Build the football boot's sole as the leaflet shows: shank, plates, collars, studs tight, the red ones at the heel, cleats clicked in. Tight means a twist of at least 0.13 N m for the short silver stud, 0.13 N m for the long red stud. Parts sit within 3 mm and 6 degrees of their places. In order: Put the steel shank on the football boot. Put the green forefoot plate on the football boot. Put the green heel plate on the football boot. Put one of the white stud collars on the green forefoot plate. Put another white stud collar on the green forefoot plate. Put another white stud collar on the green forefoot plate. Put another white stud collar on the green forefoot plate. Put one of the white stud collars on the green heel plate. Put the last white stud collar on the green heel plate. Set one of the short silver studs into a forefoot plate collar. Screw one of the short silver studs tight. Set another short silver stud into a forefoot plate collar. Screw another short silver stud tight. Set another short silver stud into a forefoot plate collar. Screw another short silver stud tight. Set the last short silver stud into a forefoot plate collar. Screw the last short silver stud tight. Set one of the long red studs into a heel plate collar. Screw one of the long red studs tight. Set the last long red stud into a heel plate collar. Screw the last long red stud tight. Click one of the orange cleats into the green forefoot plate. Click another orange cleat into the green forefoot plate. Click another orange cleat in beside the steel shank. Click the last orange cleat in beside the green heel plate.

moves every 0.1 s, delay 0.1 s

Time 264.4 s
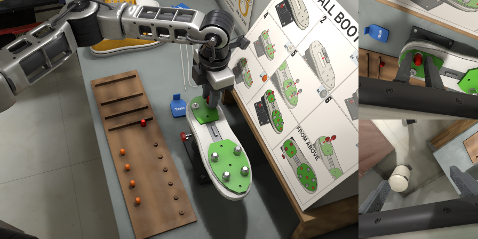C552 R465634272500600500509500600110e442593205 L520678401500600500550500413023e451631416

L500499500500441500500
L500500500500441500500
Re500500501 L500500500500442500500e500497500
L500500500500442500500
L500499500500441500500
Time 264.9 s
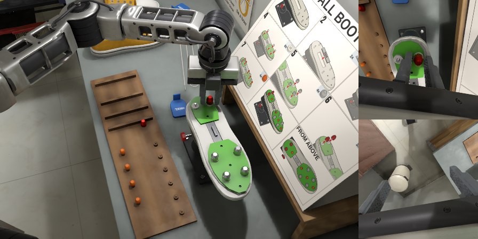C552 R465634272500600500509500600110e442593205 L520678401500600500600500508023e451631417

L500500500500443500500
L500501500500454500500
L500501500500468500486
L500500500500483500500
hold
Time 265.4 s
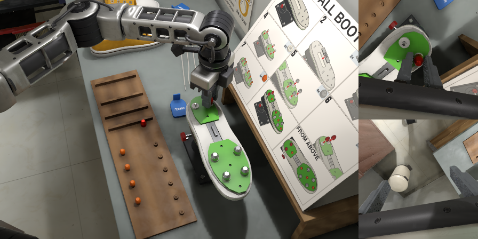C552 R465634272500600500509500600110e442593205 L521678401500600500554499584016e451632417

hold
hold
hold
L500499500500512500500
L500499500500526500500
L500499500500541500500
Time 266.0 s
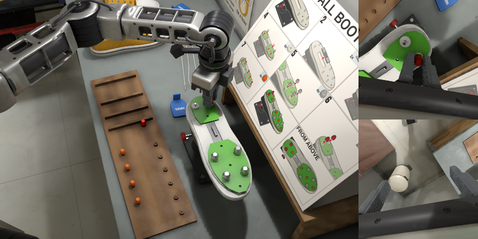C552 R465634272500600500509500600110e442593205 L521678401500600500556499583016e451632416

L500499500500552501500
L500499500500557501500
Re500500499 L500499500500558500500e500496500
L500499500500558500500
L500499500500558500500
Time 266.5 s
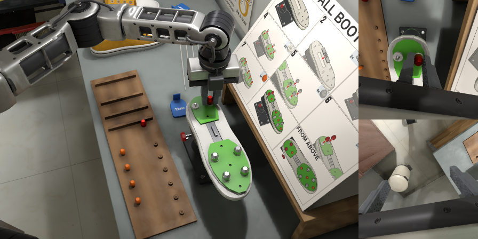C552 R465634272500600500509500600110e442593205 L520678401500600500600500501016e451631416

L500499500500558500500
L500499500500558500500
L500499500500558500500
L500500500500558500500
L500500500500558500500
